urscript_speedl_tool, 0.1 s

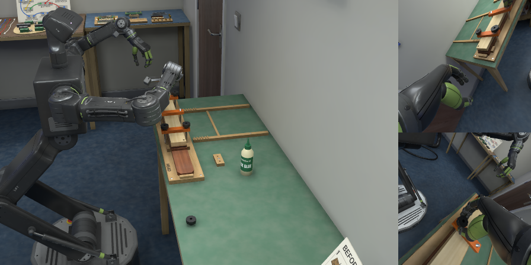R -171 806 1684, 1 100 1, -51 0 86, 24, tips 14 28 124, 23 67 125, 7 67 125, -10 42 56, -22 42 51. L -295 765 2106, 0 100 0, -92 0 40, 37, tips 15 -21 124, 23 -73 125, 6 -73 125, -10 -40 66, -22 -39 60. Base. Camera 916, 0 48 87, 100 0 0

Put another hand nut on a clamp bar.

speedl(in_tool([0.000, 0.000, 0.000, 0.00, 0.00, 0.00]), a=5) # right
rq_move(231) # right
set_thumb([0.000, 0.000, 0.000]) # right
set_index([0.000, 0.000, 0.000]) # right
set_middle([0.000, 0.000, 0.000]) # right
set_ring([0.000, 0.000, 0.000]) # right
set_little([0.000, 0.000, 0.000]) # right
speedl(in_tool([0.000, 0.000, 0.000, 0.00, 0.00, 0.00]), a=5) # left
rq_move(157) # left
set_thumb([0.000, 0.000, 0.000]) # left
set_index([0.000, 0.000, 0.000]) # left
set_middle([0.000, 0.000, 0.000]) # left
set_ring([0.000, 0.000, 0.000]) # left
set_little([0.000, 0.000, 0.000]) # left
set_base([0.000, 0.000, 0.00])
